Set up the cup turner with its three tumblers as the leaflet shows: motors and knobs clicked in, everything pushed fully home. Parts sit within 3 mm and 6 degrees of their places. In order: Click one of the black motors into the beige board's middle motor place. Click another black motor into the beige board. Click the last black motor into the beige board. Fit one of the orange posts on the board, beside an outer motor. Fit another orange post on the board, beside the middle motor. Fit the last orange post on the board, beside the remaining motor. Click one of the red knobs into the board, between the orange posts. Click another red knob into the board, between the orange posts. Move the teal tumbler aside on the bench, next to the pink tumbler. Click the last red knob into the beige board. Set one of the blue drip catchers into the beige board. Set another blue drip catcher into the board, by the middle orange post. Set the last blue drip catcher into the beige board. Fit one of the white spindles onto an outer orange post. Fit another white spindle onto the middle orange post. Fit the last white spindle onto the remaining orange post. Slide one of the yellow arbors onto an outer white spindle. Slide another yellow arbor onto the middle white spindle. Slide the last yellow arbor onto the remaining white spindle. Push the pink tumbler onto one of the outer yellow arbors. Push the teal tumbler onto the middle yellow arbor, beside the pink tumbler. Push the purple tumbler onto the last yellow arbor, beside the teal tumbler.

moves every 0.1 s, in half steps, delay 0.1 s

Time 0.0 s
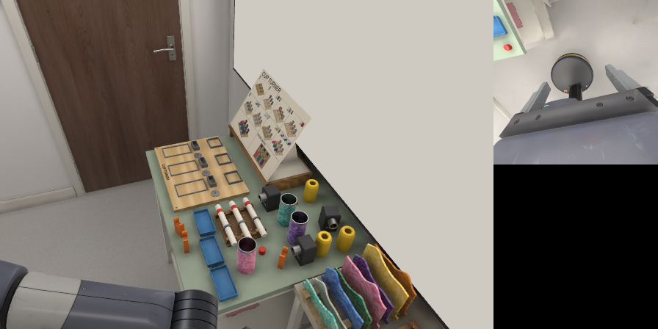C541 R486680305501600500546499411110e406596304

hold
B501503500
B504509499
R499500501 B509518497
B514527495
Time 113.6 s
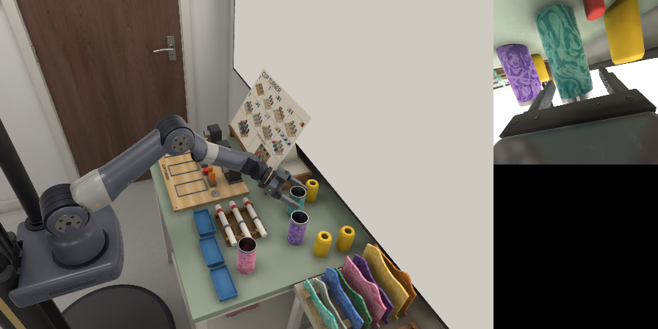C541 R561722465587533463540499592086e454651453

R499514499
hold
hold
R500498497
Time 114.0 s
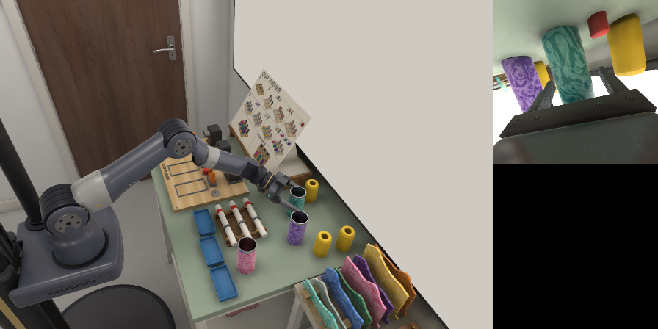C541 R561725465587533463540499592086e455652453

hold
R499498499500500500460
R499498499500500500460
R499498499500500500460
R499498499500500500460
R499498499500500500460
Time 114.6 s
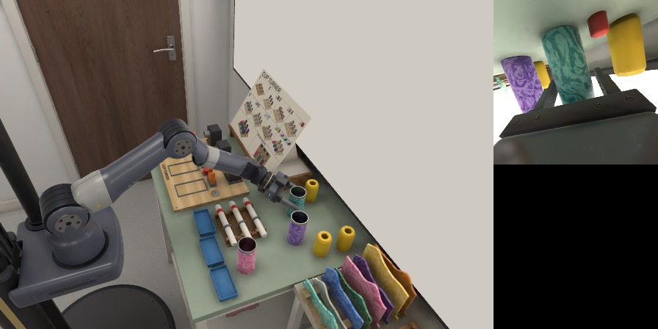C541 R561725465587533463540499592063e455652453

R499498499500500500460
R499498499500500500490
R497498497500500500490
R497494497500500500490
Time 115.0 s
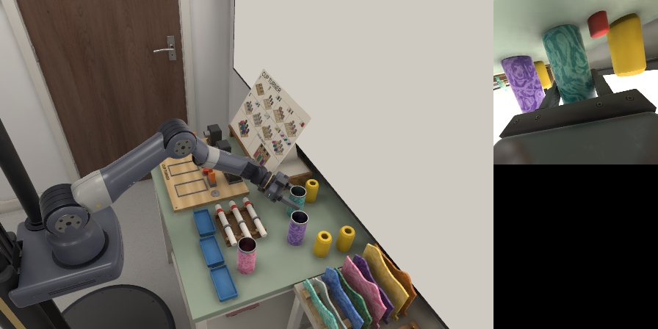C541 R561725465587533463540499592057e455652453

R500486497
R497474494
R488466489
R474466478500502500500
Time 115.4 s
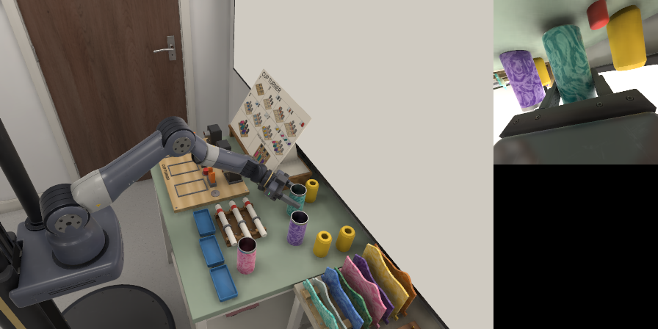C541 R560721464587534463540499592057e453648452

R459468465500506500500
R444464451500508500500
R431460439500508500500
R430460438500508500500
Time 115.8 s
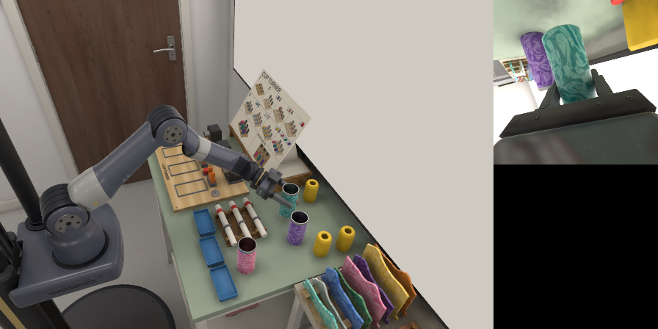C541 R548714455585534459543499590057e447634448

R435464437500508500500
R442470433500510500500
R446478423500512500500
R456488415500514500500
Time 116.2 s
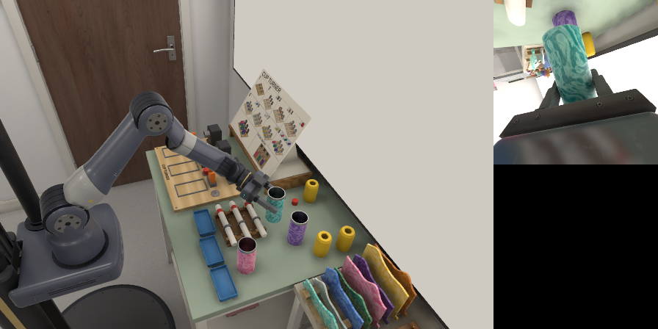C541 R536708441582534454549499587057e441623442

R471500411500516500500
R493518414500516500500
R515534422500516500500
R523540437500512500500
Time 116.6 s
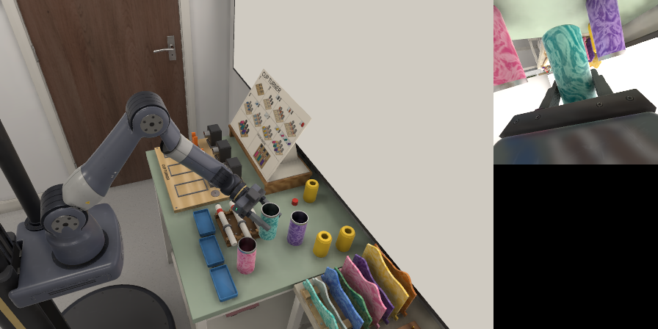C541 R534711422576534445559499581057e444623435

R518538457500508500500
R509532478
R503526491
R499518499
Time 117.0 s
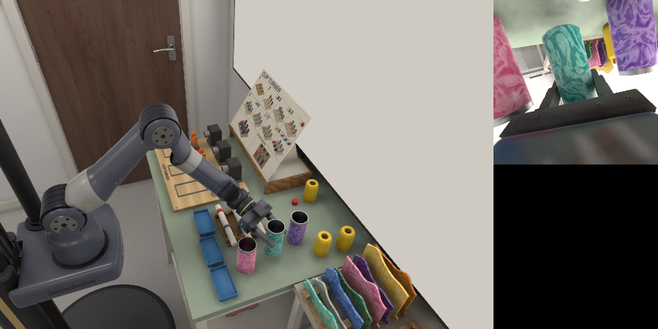C541 R537719416574534442562499579057e450629434

R497510500
R499504499
R499500499
hold
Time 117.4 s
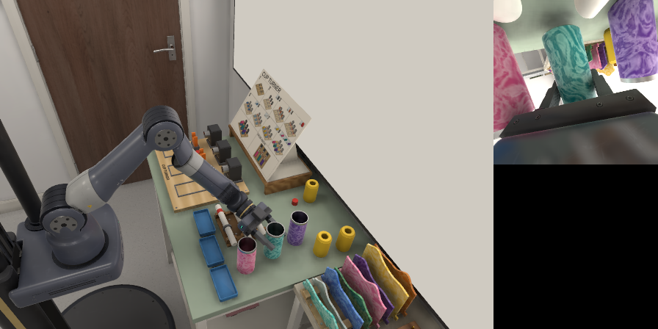C541 R537721416574534442562499579057e451630434

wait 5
R497500500
hold
hold
hold
R499500499
R499502499
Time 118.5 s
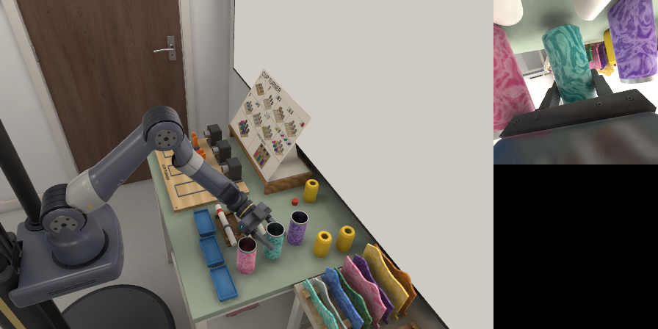C541 R537721417574534442562499579057e451630435

R500508497
R500514497
R501516499
R501514499
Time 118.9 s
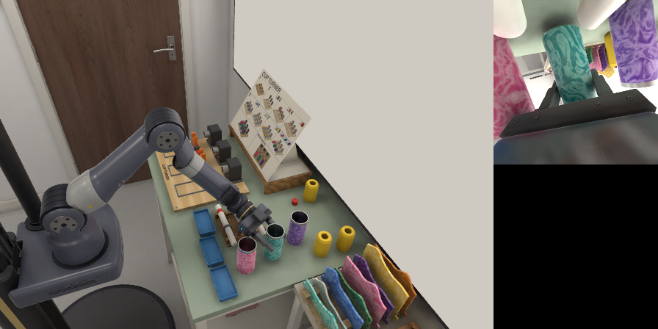C541 R537724416574534442562499579057e452633435

R500510497
R499506499
hold
hold
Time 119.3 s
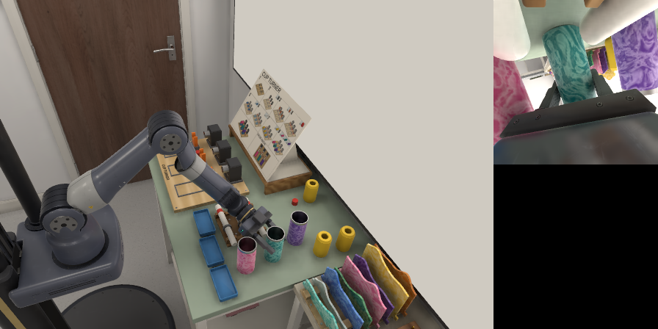C541 R537726416574533442562499579057e453634435

R499502499500500500516
hold
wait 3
R499498499
hold
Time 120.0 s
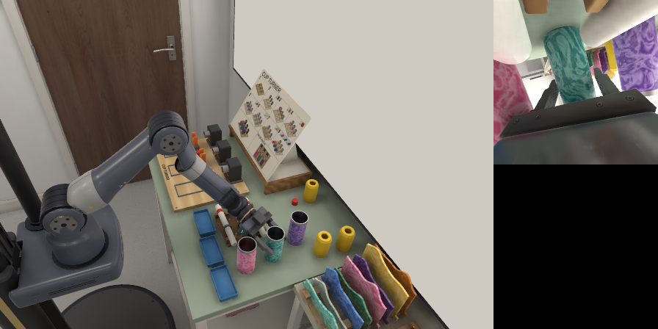C541 R537726416574533442562499579073e453634435

hold
R499492499
R499480499
R497460497
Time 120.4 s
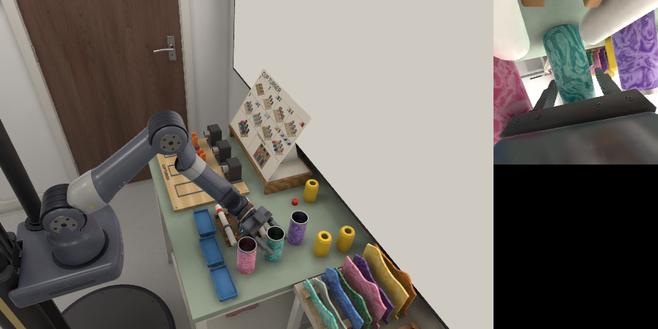C541 R537724416574533442562499579073e452633435

R497436497
R500422506500498503500
R506420520502494507500
R514432541505488515500
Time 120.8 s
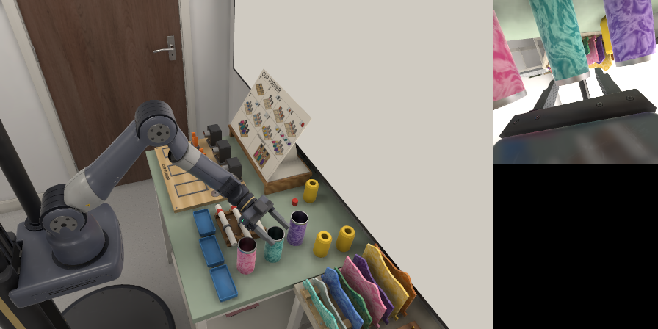C541 R538709418575535444560500580073e445623433

R524454566508478524500
R531478584508472529500
R536496596510468534500
R536510602510466536500
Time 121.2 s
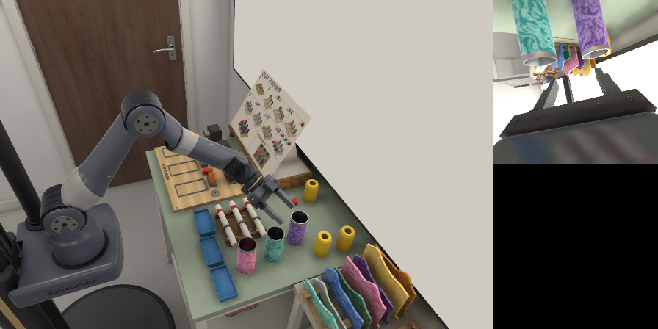C541 R544703436574555461543506590073e440619433

R535520601510466536500
R533530599511466535500
R532538595510466534500
R529546589510468534500
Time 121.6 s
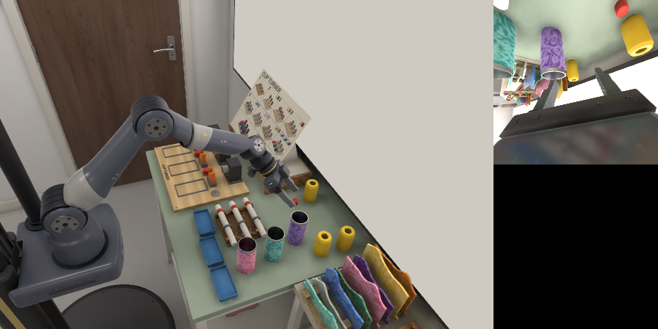C541 R552709458564575483517508598073e446627437

R526554587511470532500
R524556580510472531500
R521554569508476527500
R513554553506480520500
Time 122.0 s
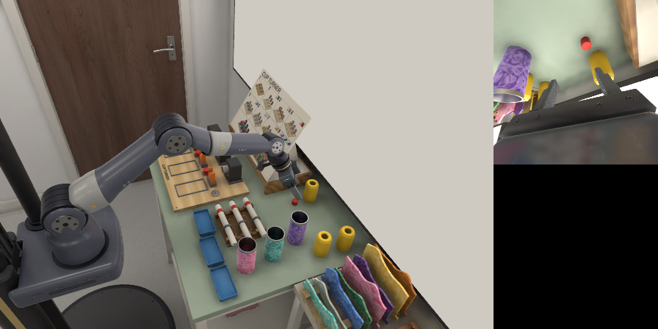C541 R558721475547588500496502600073e457645442

R507554534505486513500
R502550515502492507500
R502540504
R499528499
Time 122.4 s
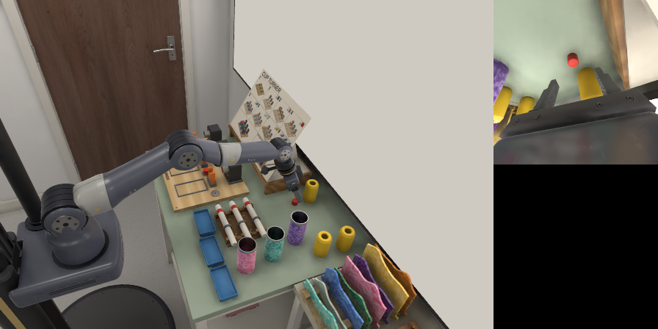C541 R560732481541591505488500599073e461657444

R497514497
hold
R499500499
hold
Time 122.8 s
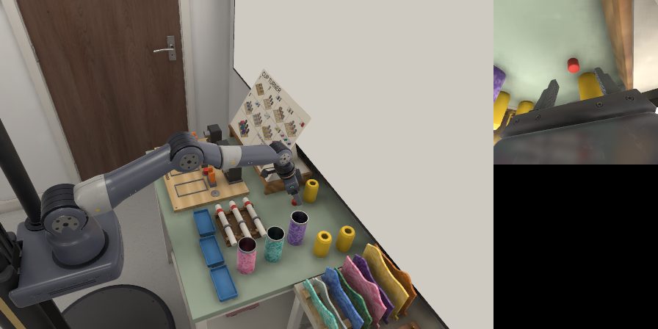C541 R559734481541591505488500599073e461658445

hold
hold
R499498499500500500475
hold
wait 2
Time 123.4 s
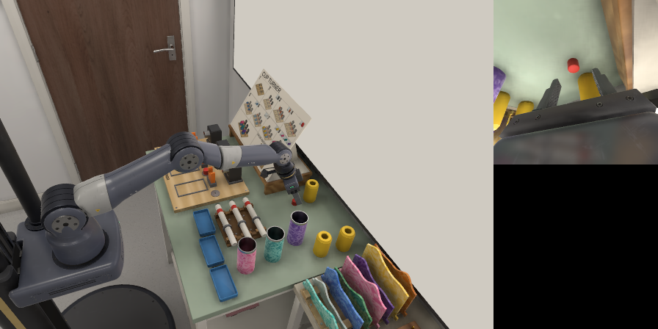C541 R559734481541591504488500599055e461658445

hold
hold
R499506499
R499522499503500500500
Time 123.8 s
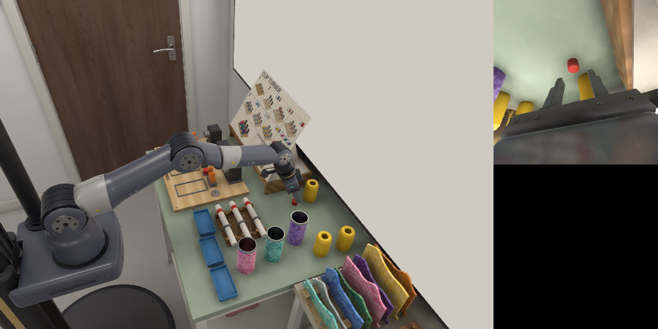C541 R559734481541591504488500599048e461658445

R496534499
R496538499
R497528500
R499510499
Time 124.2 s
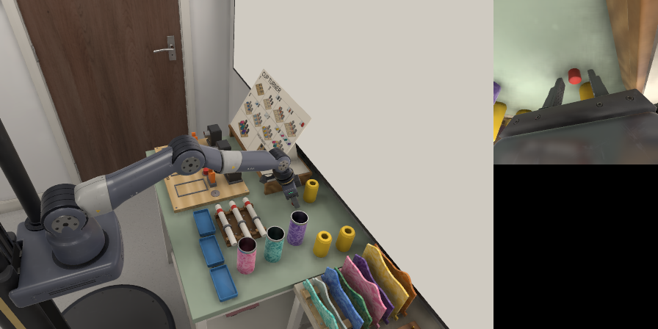C541 R559742481541591505488499599048e462661445

hold
hold
R499498499501500499460
R499498499501500499460
R499498499500500500460
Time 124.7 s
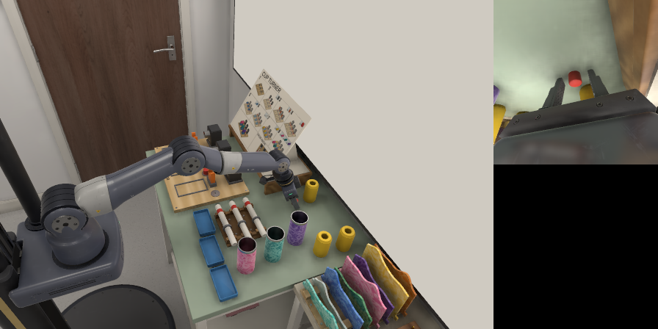C541 R559742481541591506488499599040e462661445

R499498499500500500465
hold
hold
R499496499
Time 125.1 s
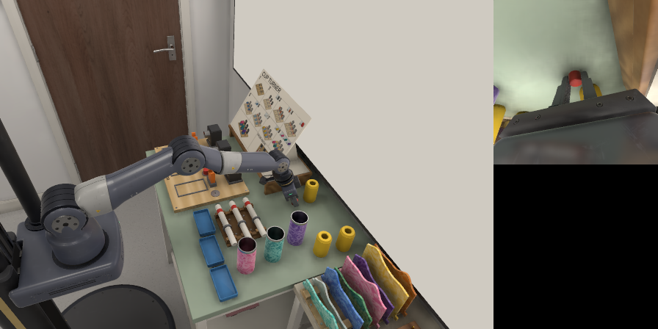C541 R559742481541591506488499599023e462661445

R499480499
R497462497
R493438496
R486426495
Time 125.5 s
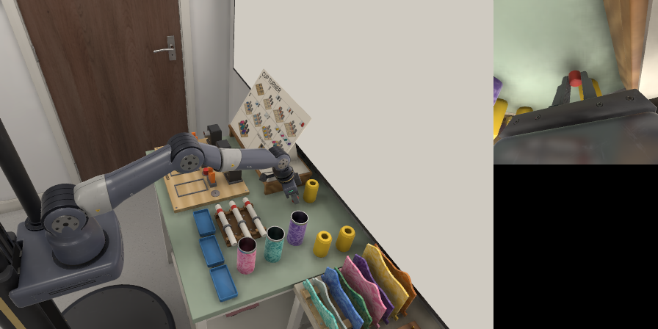C541 R559735481541591506488499599023e461656444

R467436494
R447458492
R427468487
R413470485499500501500
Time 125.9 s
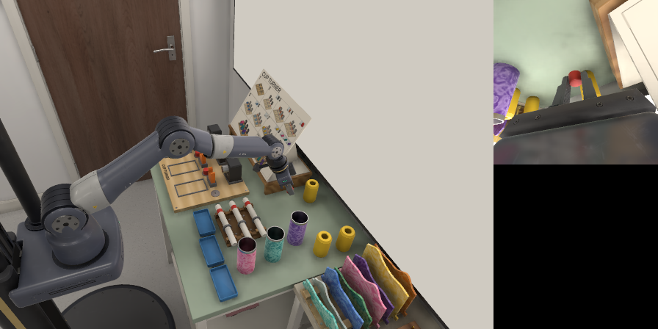C541 R548724479542591506488499599023e453638442

R403468484
R399470485
R399474488
R398478490
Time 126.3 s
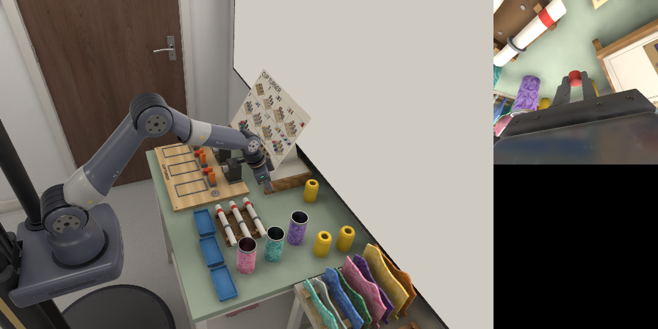C541 R527718476541591506488499599023e439620439

R396482494
R397488497
R401494504
R407500506
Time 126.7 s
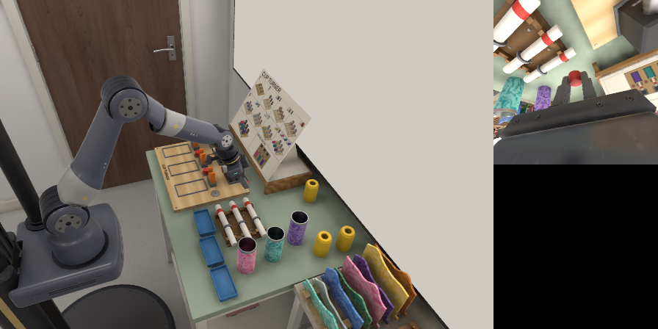C541 R504716476541591506488499599023e425609437

R418512514
R423524524500500503500
R432536532
R440544535
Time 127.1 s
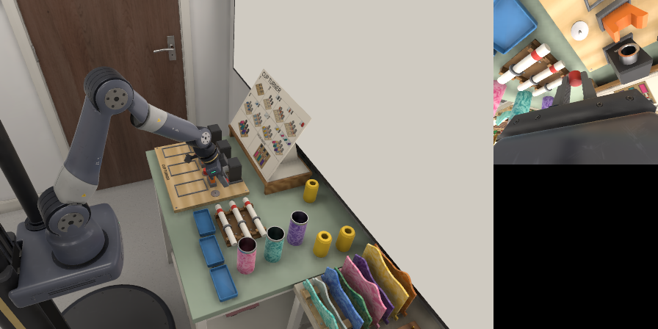C541 R488720482541591506488499599023e419607440

R457544528
R477536516500500500500
R489528506
R497522500
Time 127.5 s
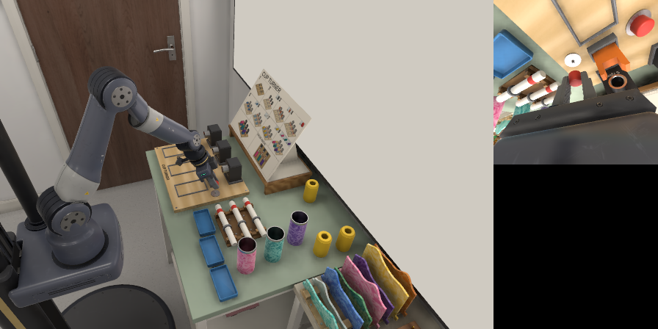C541 R481729486540591505488500599023e420610446

R499514499
R500506497
R500502497
hold
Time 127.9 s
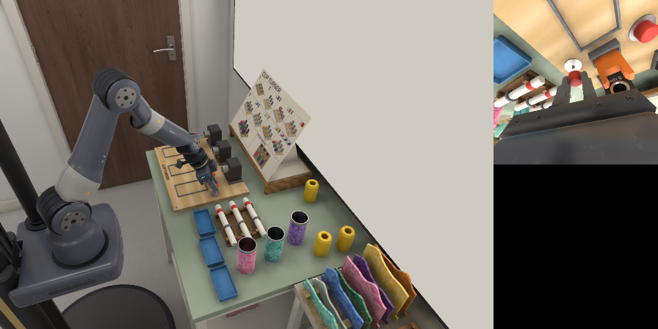C541 R481731486540591505488499599023e421611447

hold
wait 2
R499502499
R499506499
R499510499
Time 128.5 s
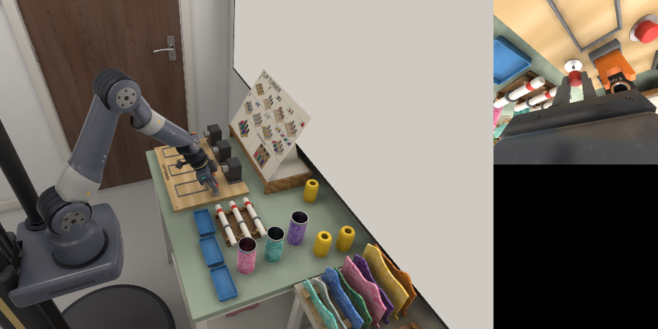C541 R481732486540591505488499599023e421612448

R499512499
R499512499
R499512499
R499510499
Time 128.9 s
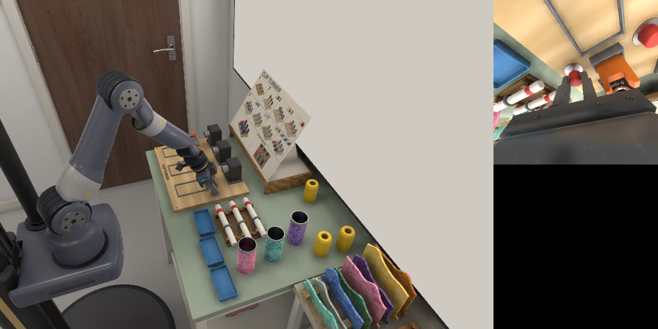C541 R481735486540591505488499599023e423613449

R500508497
hold
hold
hold
